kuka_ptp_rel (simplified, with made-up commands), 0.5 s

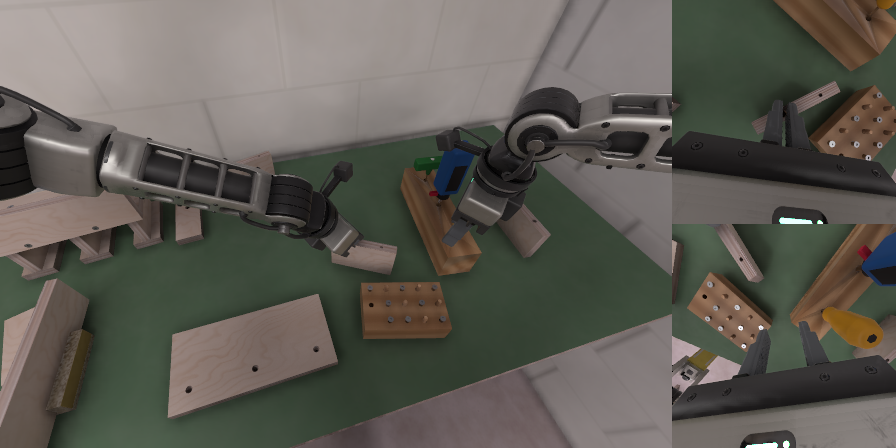R joints 95 54 -107 113 -95 69 2, 423 -198 163, 11 10 -99, 85 -53 3, 38. L joints 85 23 -115 102 -130 37 50, 458 -29 96, 36 -46 -81, -78 -62 0, 6. Torso joints 470. Base. Head 0 50. Camera 117 1 538, 64 1 -77, 1 -100 0

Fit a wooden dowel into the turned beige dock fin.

L: PTP_REL {A1 0.32, A2 0.14, A3 0.14, A4 0.40, A5 0.06, A6 0.41, A7 0.10}
L: GRIP(22.1)
